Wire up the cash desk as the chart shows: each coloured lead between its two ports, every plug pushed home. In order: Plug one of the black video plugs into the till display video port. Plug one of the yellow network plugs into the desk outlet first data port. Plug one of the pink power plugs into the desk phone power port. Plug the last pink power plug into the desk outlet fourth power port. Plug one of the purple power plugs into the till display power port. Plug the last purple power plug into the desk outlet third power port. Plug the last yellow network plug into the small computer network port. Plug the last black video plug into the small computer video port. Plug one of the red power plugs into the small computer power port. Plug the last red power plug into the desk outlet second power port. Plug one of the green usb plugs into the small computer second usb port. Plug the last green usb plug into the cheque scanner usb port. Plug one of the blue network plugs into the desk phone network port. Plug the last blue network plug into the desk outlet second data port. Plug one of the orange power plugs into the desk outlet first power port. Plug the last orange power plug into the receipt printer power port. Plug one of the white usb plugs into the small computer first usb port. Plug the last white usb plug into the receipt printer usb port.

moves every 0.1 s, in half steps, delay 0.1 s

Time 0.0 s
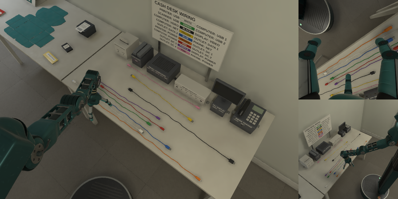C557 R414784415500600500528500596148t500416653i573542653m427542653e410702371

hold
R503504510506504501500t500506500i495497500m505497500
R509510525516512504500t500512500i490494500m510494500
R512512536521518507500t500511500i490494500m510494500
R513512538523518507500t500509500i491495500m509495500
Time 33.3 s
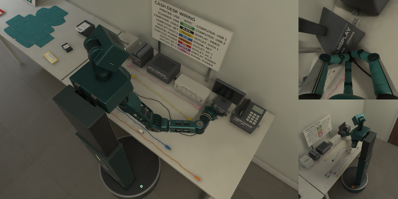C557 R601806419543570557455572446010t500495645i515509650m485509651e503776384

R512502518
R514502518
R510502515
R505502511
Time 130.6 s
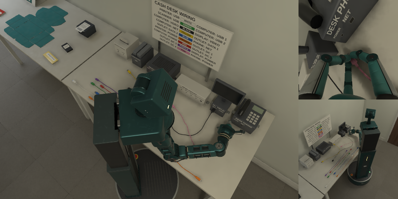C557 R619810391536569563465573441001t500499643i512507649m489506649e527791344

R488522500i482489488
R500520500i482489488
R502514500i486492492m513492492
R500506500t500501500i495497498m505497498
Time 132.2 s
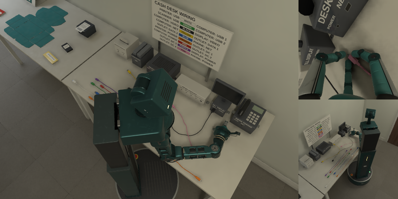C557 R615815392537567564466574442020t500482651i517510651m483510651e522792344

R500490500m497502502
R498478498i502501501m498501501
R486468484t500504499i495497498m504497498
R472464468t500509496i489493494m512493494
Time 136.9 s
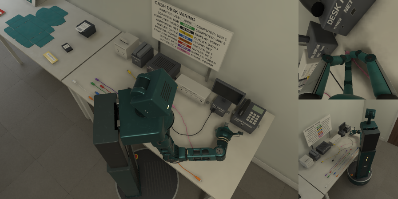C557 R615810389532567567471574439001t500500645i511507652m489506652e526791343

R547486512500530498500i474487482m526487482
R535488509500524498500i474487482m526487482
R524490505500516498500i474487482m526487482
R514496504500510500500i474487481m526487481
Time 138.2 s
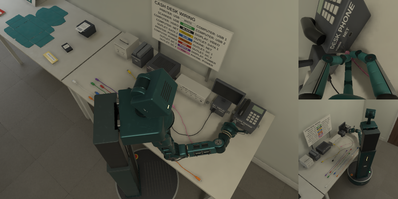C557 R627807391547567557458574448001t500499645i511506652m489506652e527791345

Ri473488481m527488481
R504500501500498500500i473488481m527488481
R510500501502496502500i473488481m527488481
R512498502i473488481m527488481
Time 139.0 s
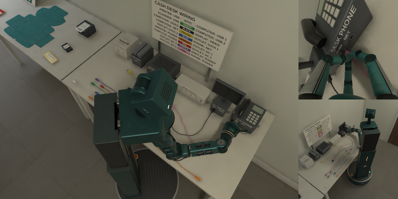C557 R629806392545567559458574447001t500499645i511506652m489506652e530790346

R503500504i472489481m528489481
R503500504i472489481m528489481
R505500507i472489481m528489481
Ri472489481m528489481
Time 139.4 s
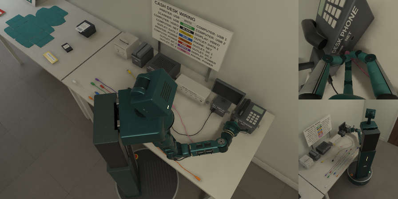C557 R629806393545567559458574447001t500499645i511506652m489506652e531790346

Rt500501500i472489481m528489481
R503502504i472489481m528489481
Ri472489481m528489481
Ri472489481m528489481
Rt500510493i462482466m538482466
R501504504t500514489i458479458m542479458
R503504506t500515489i458479457m542479457
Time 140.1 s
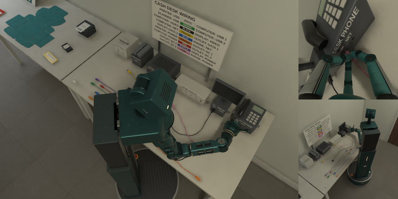C557 R630806393545567559458574447001t500499645i511506652m489506652e531790346

R505504507t500514490i458479457m542479457
R507504509t500513491i458479457m542479457
R507506511i458479457m543479457
R509506511i458479457m543479456
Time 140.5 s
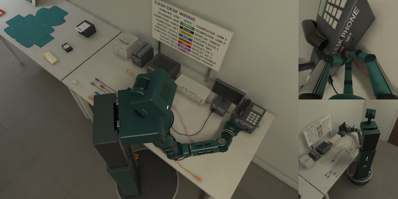C557 R630806394545567559458574447000t500501644i511506651m489506652e532789346

Rt500512491i458479457m543479456
Ri457479456m543479456
Ri457479457m543479456
Rt500512492i457479457m543479456
Ri457479456m543479456
Rt500511492i457479456m543479456
R507506511i457479456m543479455
R508506513i457479456m543479455
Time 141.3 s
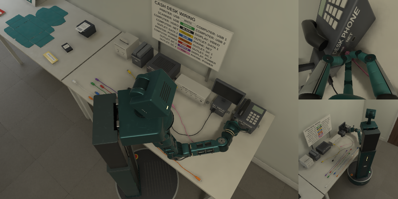C557 R630806394545567559458574448000t500501644i511506651m489506652e532789346

R510506515i457479456m543479456
R512508518t500510493i457479456m543479456
R512508518i457479456m543480456
Rt500516487i460477460m540477460
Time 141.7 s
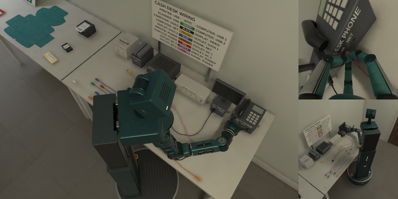C557 R631806395545567559458574448001t500501644i511506651m489506651e532789346

hold
hold
R509506511
R508506513
R508506513
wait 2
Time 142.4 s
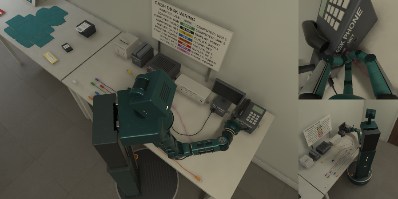C557 R631806395545567559458574447001t500502643i511506651m489506651e533789347

R503504504t500508495i476486484m524486484
R498502500t500499500i499500500m501500500
R498502500i501500500m499500500
Rt500498500i501500499
Rt500497500i501500499m499500499
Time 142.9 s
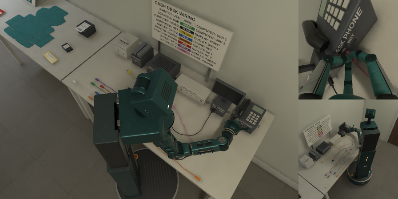C557 R631806395545567559458574447003t500502643i512507652m488507653e532789346

R498500500t500497500i501501499m499501499
R498498498
R497496496m499501500
R491490489
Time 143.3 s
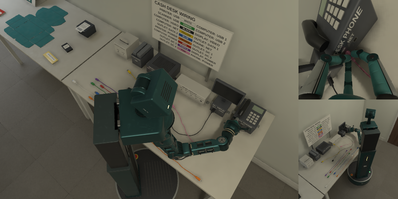C557 R631806395545567559458574447006t500498643i515508652m487508651e532789346

R484486482
R478482471
R472480464t500493505i500500501m499501501
R480476465t500488507i501501501
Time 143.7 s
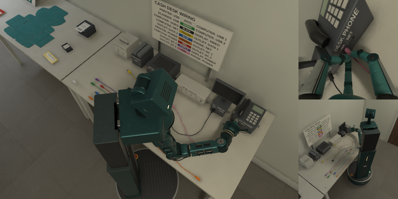C557 R628804391545567559458574447006t500498643i514508651m486508652e529790345

R491476473t500488507
R498484484t500491504m499501500
Rt500495502
Rt500497501
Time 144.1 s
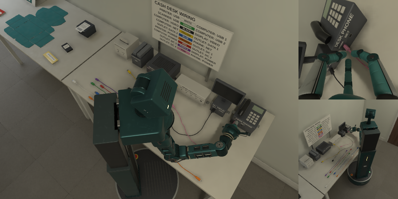C557 R625799385545567559458574448016t500486651i515509652m485509652e528791344

hold
R498498498t500497500i502501500m498501500
R482494486500498500500t500497500
R461490475500494500500i502501500
R452492482500482500500
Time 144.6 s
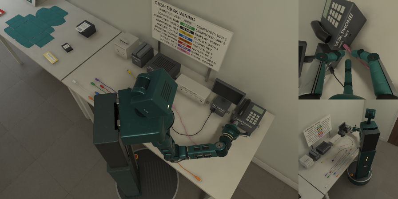C557 R624799384545567559458574447022t500480652i517510652m483510652e527791343

R452496496500472500500
R455498504500466500500
R455500508500464500500
R454500510500464500500
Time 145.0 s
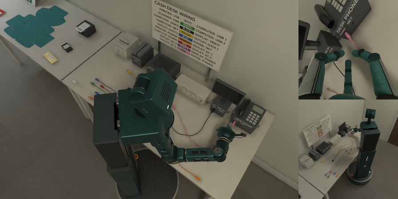C557 R614797382537567565467574442024t500480652i518510652m483510652e525791342

R454500510500464500500
R454498512500464500500
R454496512500464502500
R456494513500464502500
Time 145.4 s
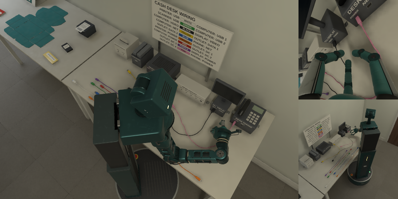C557 R603797385517567572485574435024t500480652i518510652m483510652e528790341

R460488513500466500500
R473480509500470500500
R487476504500476502500
R498484500
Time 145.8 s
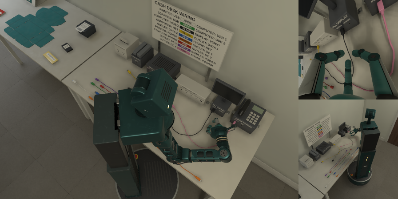C557 R595795387501567574500574433024t500480652i518510652m483510652e533789341

R502494500500496500500
hold
hold
B500500501
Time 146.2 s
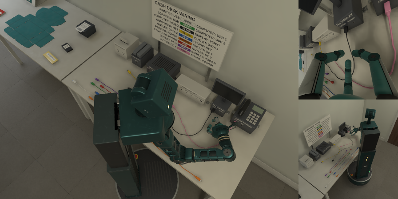C557 R594792387495567574505574433024t500479652i518510652m483510652e536788341

B499500509
B498500524
B497500541
R498500502 B496500555
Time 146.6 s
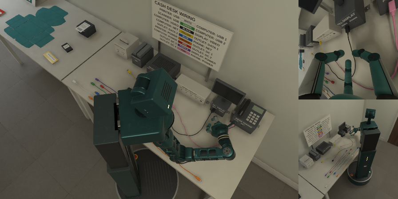C557 R592792390492567574507574433024t500480652i518510652m483510652e535788342

B495500565
R498500502 B495500570
B495500570
B495500565
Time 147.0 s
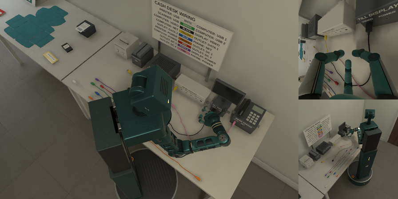C557 R580793408479567571519574436024t500480652i518510652m483510652e533788350

B496500556
B497500544
B498500528
R502500498 B497500511
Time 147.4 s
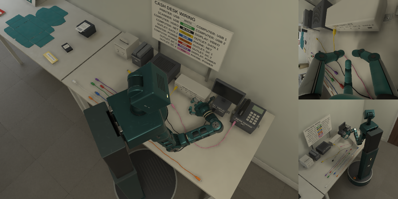C557 R567792421469567567528574439024t500479652i518510652m483510652e529788358

B489500501
B475500498
B460500500
R493494495 B449500501
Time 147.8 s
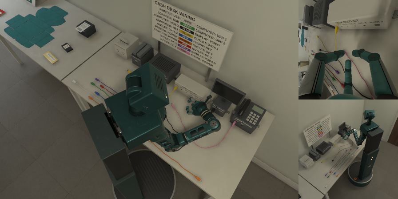C557 R561793422466567566530574440024t500480652i518510652m483510652e524788356

B445500501
B449500500
B459500500
B474500500
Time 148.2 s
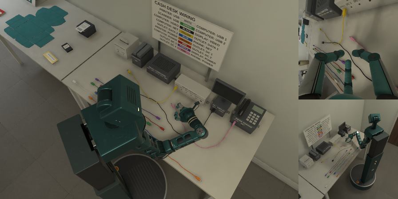C557 R540792410467567566531574440024t500479652i518510652m483510652e506788345

B489500501
hold
hold
hold
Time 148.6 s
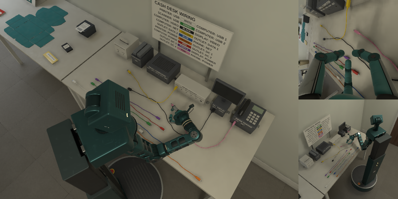C557 R535792408466567566531574440024t500479652i518510652m483510652e499788342

hold
R512510516
R528524536
R533530543
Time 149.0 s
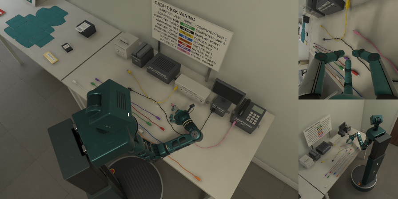C557 R536793409466567566530574440024t500479652i518510652m483510652e500788343

R529526538
R519516525
R509506511
hold
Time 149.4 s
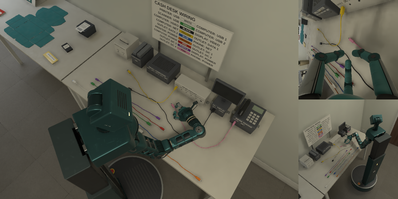C557 R542798416466567566530574440024t500479652i518510652m483510652e505785346

hold
hold
R495514526500498500500
R489526553500496500500
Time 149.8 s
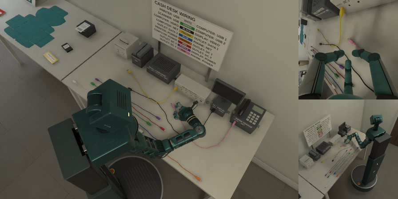C557 R542799417466567566530574440024t500480652i518510652m483510652e506785347

R484538575500494500500
R484546579500494500500
R488552559
R494552530
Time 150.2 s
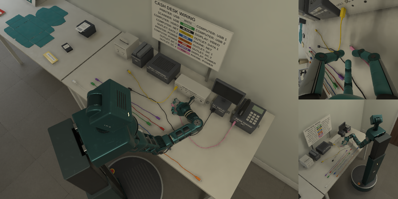C557 R540805428464567565532574441024t500480652i518510652m483510652e507783353

R497538510
R498522502
R500510500
R502506500t500502500i498499500m502499500
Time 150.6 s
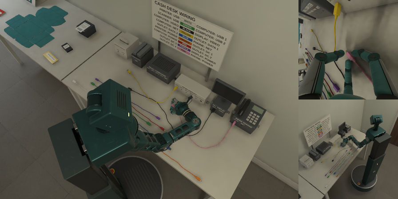C557 R538814435463567565533574442024t500479652i518510652m483510652e508782355

R500504500t500507500i493496500m504498500
R500506498t500509500i496498500
R500506500t500504500i496498500m504498500
Rt500504500i500500501m499500500
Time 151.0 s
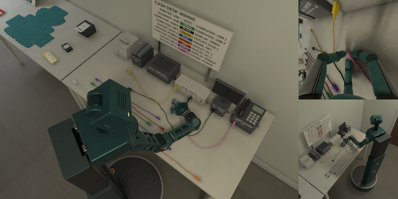C557 R538815434463567565533574442014t500486652i513508652m486508652e508782355

R500506500t500503498i494496497m505497497
Rt500508495i487492492m512493493
Rt500512492i480489487m519489488
Rt500513492i477487484m522487485
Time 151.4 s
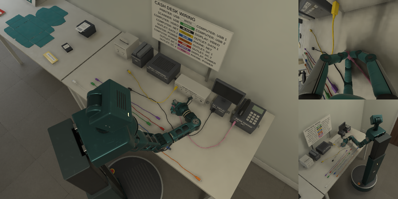C557 R538815434464567565533574442007t500491650i511507652m488507651e508782355

R500504502i477487484m522487485
Rt500504498i477487483m523487484
hold
Ri477487483
hold
R498504502
Rm523488484
Ri476487483m523488484
R498496502i476487483m523488484
